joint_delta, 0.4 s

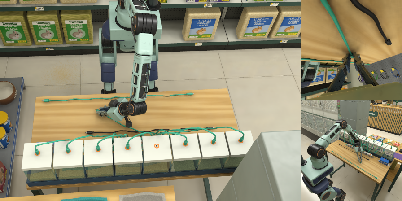R joints -8 63 -12 83 -26 66 -37, 477 -160 823, -41 -57 -71, 81 -59 0, 12. Torso joints 373. Camera 1407 -89 2280, -56 10 -82, 9 99 6

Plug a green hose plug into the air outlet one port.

R500487501509501503496488
